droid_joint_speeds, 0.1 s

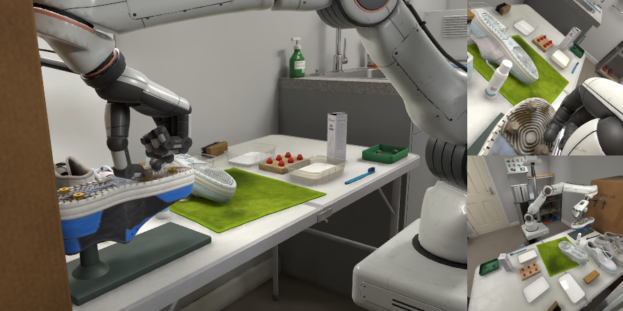R joints -57 35 65 -83 145 81, 445 403 856, 0 -4 -100, 10 -99 4, 9, tips 24 45 155, 25 88 157, 9 61 105, -14 57 94, -30 56 85. Torso joints 282. Base. Camera -164 844 1072, 66 -71 -24, -73 -68 -3

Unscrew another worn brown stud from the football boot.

[0.00, 0.00, 0.00, 0.00, 0.00, 0.00, 0.98, -0.002, 0.057, 0.000, 0.011, -0.056, 0.002, 0.000, 0.000, 0.000, 0.000, 0.000, 0.000, 0.000, 0.000, 0.000, 0.000, 0.000, 0.000, 0.00]
